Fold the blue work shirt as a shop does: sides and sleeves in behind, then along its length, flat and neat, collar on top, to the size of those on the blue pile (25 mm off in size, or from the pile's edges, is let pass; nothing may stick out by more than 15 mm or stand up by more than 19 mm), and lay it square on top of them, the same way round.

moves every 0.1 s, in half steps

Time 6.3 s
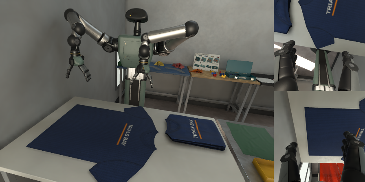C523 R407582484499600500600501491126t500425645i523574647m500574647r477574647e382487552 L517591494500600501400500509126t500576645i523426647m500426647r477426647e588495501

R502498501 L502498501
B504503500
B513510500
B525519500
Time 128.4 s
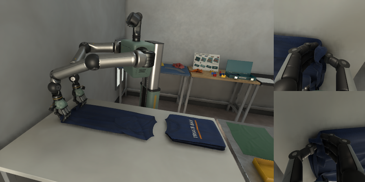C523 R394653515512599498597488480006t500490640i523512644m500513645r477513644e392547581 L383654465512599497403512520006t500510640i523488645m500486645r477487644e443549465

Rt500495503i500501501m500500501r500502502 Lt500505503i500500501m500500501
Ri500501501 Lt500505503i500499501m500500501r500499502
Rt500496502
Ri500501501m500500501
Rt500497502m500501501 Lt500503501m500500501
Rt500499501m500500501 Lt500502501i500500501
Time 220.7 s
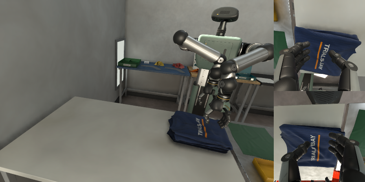C523 R629614472499600500599501484052t500464645i523534647m500534647r477534647e575510509 L618615418499600500401499516052t500536645i523466646m500466646r477466646e679518456

B520462504
B519463503
B515471503
B508485501
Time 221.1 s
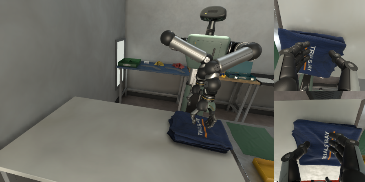C523 R610615471501600500599499484052t500464645i523534647m500534647r477534647e559510508 L600616418501600500401501516052t500536645i523466646m500466646r477466646e663518456

hold
hold
hold
hold
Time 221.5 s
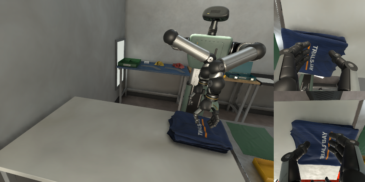C523 R614614471499600500599501485052t500464645i523534647m500534647r477534647e559510508 L604615418499600500401499516052t500536645i523466646m500466646r477466646e664517455

hold
hold
hold
hold
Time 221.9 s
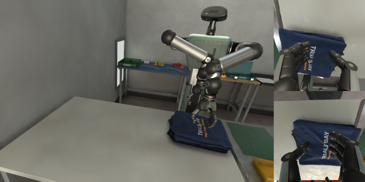C523 R612615471500600500599500484052t500464645i523534647m500534647r477534647e558510508 L602615418500600500401500516052t500536645i523466646m500466646r477466646e663518455

hold
R501500502500498500500t500501500i500499500m500498500r500499500 L501498504498498501500t500499500i500501500m500501500r500501500
R497502503500494500500t500505500i500495500m500495500r500495500 L497500503499494502500t500495500i500504500m500504500r500504500
R493502504498488501500t500508500i500492500m500492500r500492500 L494502502499488502500t500492500i500508500m500507500r500508500
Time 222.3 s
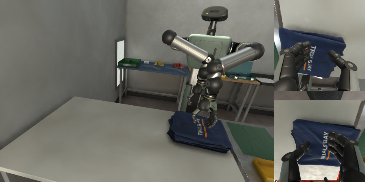C523 R612615471500600500599500488047t500466645i523532647m500531647r477531647e558510508 L602615418499600499401499512048t500534645i523468646m500468646r477468646e664518455

R491502505499480502500t500511500i500489500m500490500r500489500 L493504504497480505500t500489500i500510500m500510500r500510500
R491504506499474502500t500505500i500496500m500499500r500499500 L491504505496476507500t500489500i500510500m500511500r500511500
R492506508499470502500t500508498i500496499m500495499r500496499 L488504503496472507500t500493499i500503500m500503500r500503500
R489508507499468502500t500501500i500498500m500498500r500498500 L486504504494468508500t500499500
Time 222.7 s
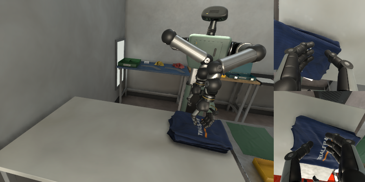C523 R610617472498600499600502508032t500475644i523525647m500525647r477525646e557509508 L599617418494600495400494493029t500523645i523477646m500477646r477477647e666520454

R488508508499468502500t500504500i500495500m500494500r500495500 L486504504494468508500t500498500i500502500m500501500r500502500
R486506508497468503500t500502500i500499500m500499500r500499500 L485506504494468510500t500496499
R488506508497468503500t500512496i500494498m500494498r500494498 L485506506494468510500t500487496i500507499m500507499r500507499
R488508508499468502500t500501500i500498500m500498500r500499500e499492502 L487506506494468508500t500499500i500502500m500501500r500502500
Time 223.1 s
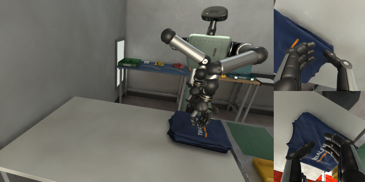C523 R607619474497600496595504532021t500481643i523520646m500520646r477520646e556508509 L595618418490599489406487469020t500517643i523481646m500480646r477481646e668522453

R488508508499466502500t500501500m500498500r500499500 L485506504494466510500t500499500i500501500m500501500r500501500
R488506508499468502500t500506498i500496499m500496499r500496499 L485506504494468510500t500505502i500499501m500500501
R487506506499468502500t500499501i500499500m500499500r500500501 L485506504494468508500r500499500
R487508506497468503500t500497502i500501501m500501501r500500501 L485506504494468508500
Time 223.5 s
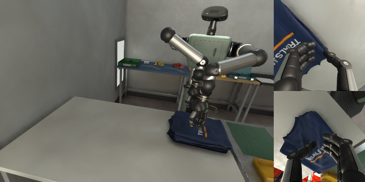C523 R604620475496600494584507555018t500482643i523518646m500518646r477519646e555506510 L592620419487597482417479448023t500521645i523480647m500480647r477480646e669525452

R488508508497468503500i500502501 L485506504494468510500
R488506508499466502500t500497501 L486504504494468510500
R488506508499468502500 L486506504494468508500
R488508508499468502500e495490505 L485506504494468508500
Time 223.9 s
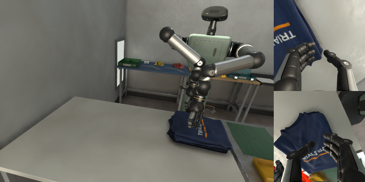C523 R601622476495600491567509573023t500478645i523520647m500520647r477520647e554506511 L588622419486596474434471430024t500521645i523480647m500480647r477480646e667528453

R488508508499468502500e495490505 L485506504494468508500
R488508508497466503500 L485506504494468510500
R488506508497466503500 L485506504494468510500
R488506508499468502500 L486506504494468508500
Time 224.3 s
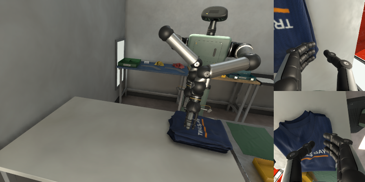C523 R598624477496599488546512588023t500478645i523520647m500520647r477520647e553504512 L585623419486593467455464418024t500521645i523480647m500480647r477480646e664532455

R489506507499470502500 L487506506496470507500
R491506506499474502500e483510507 L489506505496474507500
R493504504499480502500e479522506 L490502503495480505500
R495504504499486502500e483518505 L492500502497486503500
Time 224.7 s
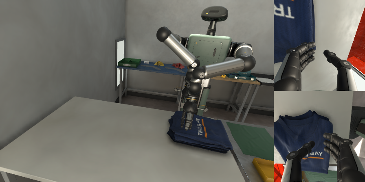C523 R596625478496599487531514594023t500478645i523520647m500520647r477520647e549506514 L582624419488592462471460413024t500521645i523480647m500480647r477480646e660534457

R497502503500492500500 L497500503499492502500
R501500504500496500500
L502498501
hold
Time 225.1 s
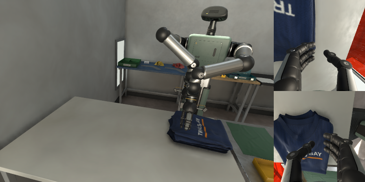C523 R596626478496599486527514595023t500478645i523520647m500520647r477520647e548507514 L581625419489591461475459412024t500521645i523480647m500480647r477480646e659535458

hold
hold
L501498502500498500500
R501500502 L503500503
R501502502 L503502503
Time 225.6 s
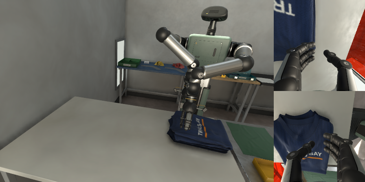C523 R595626478496599486527514595023t500478645i523520647m500520647r477520647e548507514 L581625419489591461476460412024t500521645i523480647m500480647r477480646e659535458

R502508501 L503508503
R502516501 L502516508
R501520502 L502522508
R501524502 L502524508
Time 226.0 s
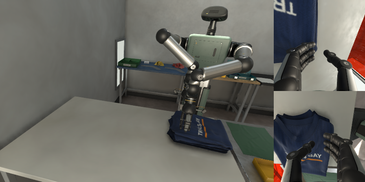C523 R595629478496599487527514595023t500478645i523520647m500520647r477520647e549509513 L582628420489591461476460412024t500521645i523480647m500480647r477480646e658537458

R502524501 L503526510
R502524501e495528497 L503526510
R502524501e495536497 L503524510
R502522501e492534500 L502522508
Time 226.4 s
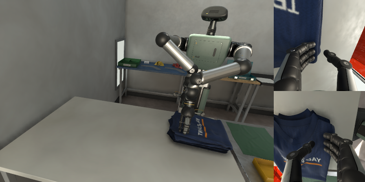C523 R596635478496599487527514595023t500478645i523520647m500520647r477520647e548515512 L582634422489591461476460412024t500521645i523480647m500480647r477480646e658540459

R502516501e496526499 L502518508
R501510502 L502512506
R501504502 L501504504
hold
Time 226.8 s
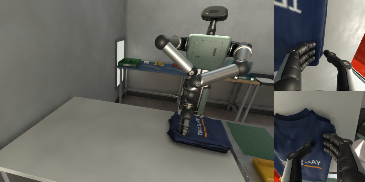C523 R595638478496599487527514595023t500478645i523520647m500520647r477520647e548519512 L582638423489591461476460412024t500521645i523480647m500480647r477480646e658542460

hold
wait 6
R500500500 L501500502
R500502500 L500500500
R500502500 L500500500
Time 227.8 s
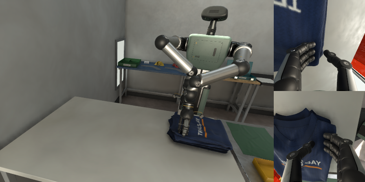C523 R595638478496599487527514595023t500478645i523520647m500520647r477520647e548519512 L581638422489591461476460412024t500521645i523480647m500480647r477480646e657542460

R498502499 L498500499
R497500497 L496500499
R495498497 L495500497
R495498497 L496498495
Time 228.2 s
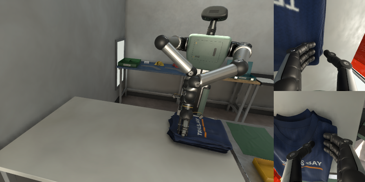C523 R594638477496599487527514595023t500478645i523520647m500520647r477520647e547519513 L580638421489591461476460412024t500521645i523480647m500480647r477480646e656543461

R495500495 L496498495
R495500495 L495498495
R495498495 L495498497
R495498497 L498498499
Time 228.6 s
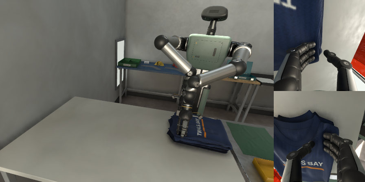C523 R593639476496599487527514595023t500478645i523520647m500520647r477520647e547519513 L579638420489591461476460412024t500521645i523480647m500480647r477480646e654543462

R498498499 L499498498
hold
R502498499
Lr500500501
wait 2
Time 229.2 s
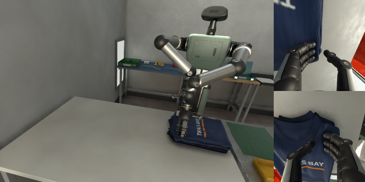C523 R592639475496599487527514595023t500478645i523520647m500520647r477520647e547519513 L578638420489591461476460412024t500521645i523480647m500480647r477480647e654543462

hold
hold
R502500501
hold
Lr500501499
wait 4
R502500501
R502502501
R501504502 Lr500499500
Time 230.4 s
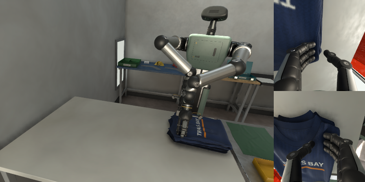C523 R593639475496599487527514595023t500478645i523520647m500520647r477520647e547519513 L578638420489591461476460412024t500521645i523480647m500480647r477481646e654543462

R500504500
R500504500
L501500502
R500500500
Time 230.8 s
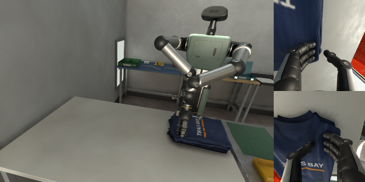C523 R592640475496599487527514595023t500478645i523520647m500520647r477520647e547520513 L578638420489591461476460412024t500521645i523480647m500480647r477480646e653543463

R498500499 L501500502
R495500497e488516508 L498498501
R493500496m500500499e482520511 L496498499
R490500494e489512507 L494498500
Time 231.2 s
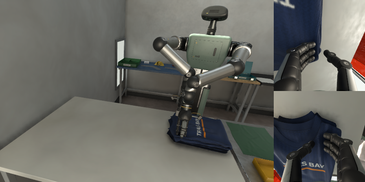C523 R591640474496599487527514595023t500478645i523520647m500520646r477520647e545522514 L577638419489591461475460412024t500521645i523480647m500480647r477480646e652543463

R490500494500500500500m500501499r500501499e495508504 L494500502
R495498495m500501500 L498500501
R497498497 L498496501
hold
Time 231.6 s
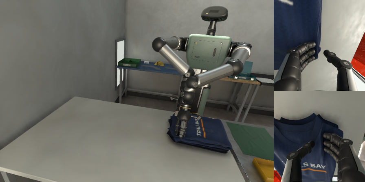C523 R590640473496599487527514595024t500478645i523520647m500520646r477521646e544523515 L576638419489591461476460412024t500521645i523480647m500480647r477480646e651543464

R500498500
R500498500r500500501 Lr500501501
Li500500499
Rm500499501r500499501
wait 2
R501496502 L502494501
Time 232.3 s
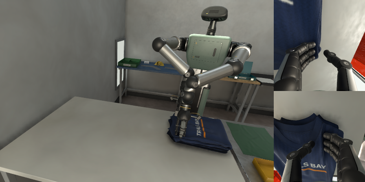C523 R589640473496599487527514595024t500478645i523520647m500520647r477520647e544523515 L576638419489591461476460412024t500521645i523480646m500480647r477480647e651543464

R501492502 L502492501i500500501r500500499
R501486502498500501500 L502486501
R502480501496500501500 L503482503
R505474503496500501500 L505478503r500499500
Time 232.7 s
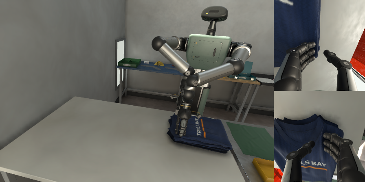C523 R589637473496599485527516595023t500478645i523520647m500520647r477520647e543521515 L576636420489591461476460412024t500521645i523480647m500480647r477481646e651542464

R505472503496500501500 L504476501
R505476503 L506478500
R509482502498500501500 L508482500
R517486502498500501500 L518486497502500499500
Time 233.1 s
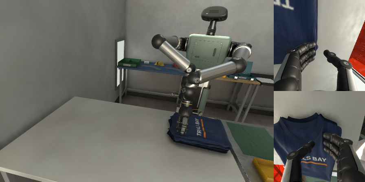C523 R591632473496598483527517595023t500478645i523520647m500520647r477520647e543518516 L577632419489591461476460412024t500521645i523480647m500480647r477480646e653540462

R527486501496500501500 L526488495
R540486502 L537488490502500499500
R549488503499500502500 L544488488
R555492504499500502500 L552490484502500499500
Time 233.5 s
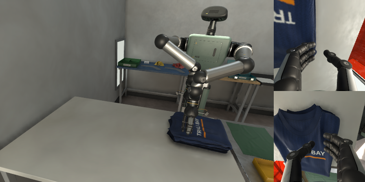C523 R599630473495598481526519594023t500478645i523520647m500520647r477520647e547517513 L585630416490592462475461411024t500521645i523480647m500480647r477480646e660538457

R561494504498500501500 L555494483
R557494503498500501500 L552496484502500499500
R546496502e540502479 L542496488
R532498504e527498486 L529496492
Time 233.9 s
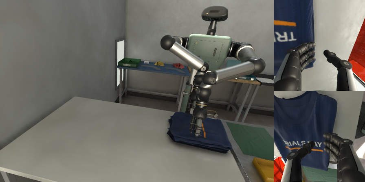C523 R611629473494598480526520594023t500478645i523520647m500520647r477520647e556518507 L596629413490593463475462411024t500521645i523480647m500480647r477480646e670537452

R520500505 L517498495
L508498500502500499500
R502498501
L501498502500500500500
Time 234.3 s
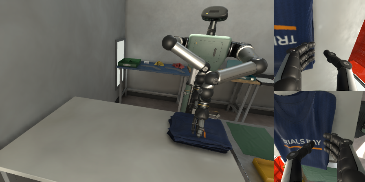C523 R612629473495598480527520594023t500478645i523520647m500520647r477520647e559518506 L597629412490593464475463411024t500521645i523480647m500480647r477480646e673536452

R501498502
hold
hold
R501502502 L501500504
R501506502 L501504502
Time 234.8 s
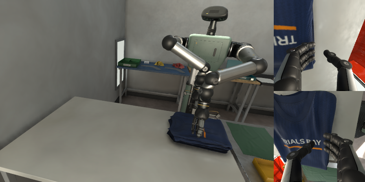C523 R612630473495598480526520594023t500478645i523520647m500520647r477520647e559518506 L597629412490593464475463411024t500521645i523480647m500480647r477480646e673537451

R501512504 L501512502
R501518504 L501518502
R501522502 L501522502
R501522502 L501522502
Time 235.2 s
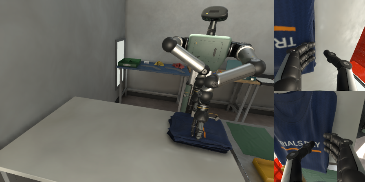C523 R613634473494598480526520594023t500478645i523520647m500520647r477520647e559521506 L597634412490593464475463411024t500521645i523480647m500480647r477480646e672539452

R501524504 L499522502
R501524504 L501522502
R501522502 L501522504
R501520504 L501520502
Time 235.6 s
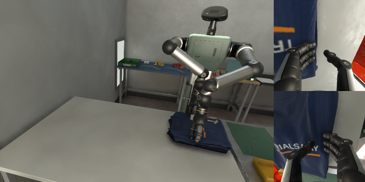C523 R613639473494598480526520594023t500478645i523520647m500519647r477520647e560525505 L597638412490593464475463411024t500521645i523480647m500480647r477480646e671542453

R499514504 L502512501
R499508502 L502506501
Rm500501500r500501500 L501504502
Rm500502500 Li500499500
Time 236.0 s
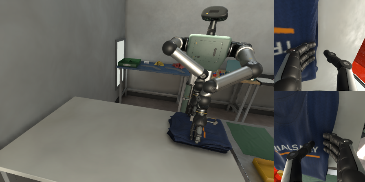C523 R613641474494598480526520594022t500478645i523519646m500518647r477519646e560526505 L597640412490593464475463411023t500521645i523481647m500481647r477481646e671543453

Ri500502501
Rr500502500 Li500499500m500499500
Rm500502500
R499504502m500503500 Li500498500r500499501
Ri500502500 L501502502
R499504502r500502501 Lm500498500
Ri500503501 L502504501
Ri500503501m500502501 L502502501r500498500
R501500502 L502498501
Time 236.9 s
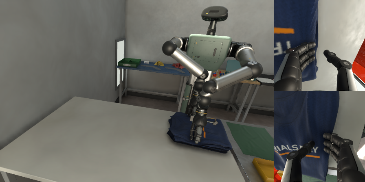C523 R613641474494598480526520594024t500478645i523520646m500520646r477519646e560527505 L597640412490593464475463411023t500521645i523480646m500480646r477481646e671543453

R501488502m500503502r500503501 L502486501i500498501m500498501
R501478504 L502474501r500498501
R501470504i500502501 L502468501r500498501e501478496
R501466502498500501500i500500501m500499500r500499500 L503466503i500501500m500501500r500500501
